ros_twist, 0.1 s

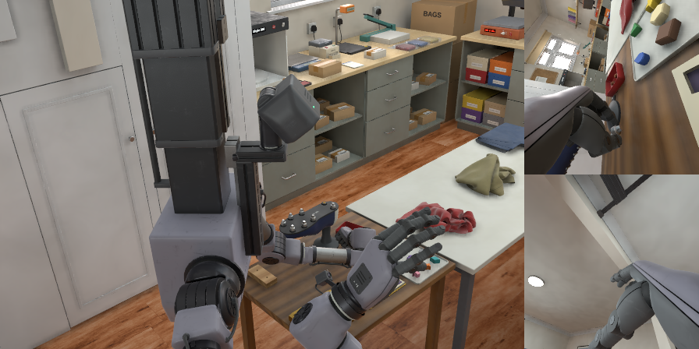R 429 -272 720, 91 40 9, 0 -23 97, 96, tips 15 -12 123, 26 105 124, 5 106 125, -16 106 122, -40 102 103. L 313 626 55, -55 20 -81, -19 -98 -11, 5, tips 14 -31 124, 22 -59 125, 5 -44 67, -12 -41 60, -27 -39 54. Base. Camera 284 -1008 1232, -13 88 -46, 99 11 -7

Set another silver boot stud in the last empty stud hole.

right_twist: {linear: {x: 0.000, y: 0.000, z: 0.000}, angular: {x: 0.00, y: 0.00, z: 0.00}}
right_gripper: {position: 0.096}
right_thumb: {thumb_x: 0.000, thumb_y: 0.000, thumb_z: 0.000}
right_index: {index_x: 0.000, index_y: 0.000, index_z: 0.000}
right_middle: {middle_x: 0.000, middle_y: 0.000, middle_z: 0.000}
right_ring: {ring_x: 0.000, ring_y: 0.000, ring_z: 0.000}
right_little: {little_x: 0.000, little_y: 0.000, little_z: 0.000}
left_twist: {linear: {x: 0.216, y: 0.003, z: 0.057}, angular: {x: -0.40, y: -1.03, z: -0.31}}
left_gripper: {position: 0.000}
left_thumb: {thumb_x: 0.000, thumb_y: -0.011, thumb_z: -0.005}
left_index: {index_x: 0.000, index_y: 0.000, index_z: 0.000}
left_middle: {middle_x: 0.000, middle_y: 0.000, middle_z: 0.000}
left_ring: {ring_x: 0.000, ring_y: 0.000, ring_z: 0.000}
left_little: {little_x: 0.000, little_y: 0.000, little_z: 0.000}
cmd_vel: {linear: {x: 0.000, y: 0.000}, angular: {z: 0.00}}
